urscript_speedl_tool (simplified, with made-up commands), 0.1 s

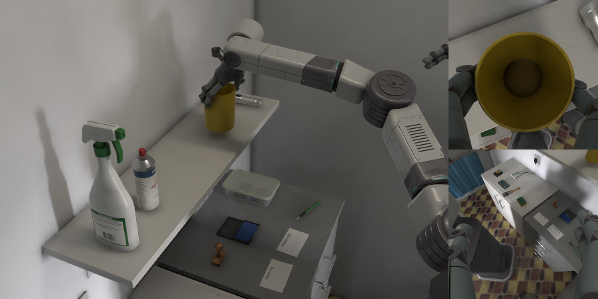R 582 498 1139, -72 59 -36, -45 0 89, 126, tips 0 -75 146, 12 74 147, -12 74 147. L -19 622 1252, -30 88 36, 76 0 65, 86, tips 0 54 145, 12 -49 146, -12 -49 146. Camera 753, 0 54 84, 100 1 0

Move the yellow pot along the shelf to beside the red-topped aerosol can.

right: speedl(in_tool([0.002, 0.001, 0.003, 0.00, 0.00, 0.00]), a=5)
right: rq_move(0)
right: set_thumb([0.000, 0.000, 0.000])
right: set_index([0.000, 0.000, 0.000])
right: set_middle([0.000, 0.000, 0.000])
left: speedl(in_tool([-0.060, -0.199, -0.026, 0.17, 0.03, -0.14]), a=5)
left: rq_move(111)
left: set_thumb([0.000, 0.000, 0.000])
left: set_index([0.000, 0.000, 0.000])
left: set_middle([0.000, 0.000, 0.000])
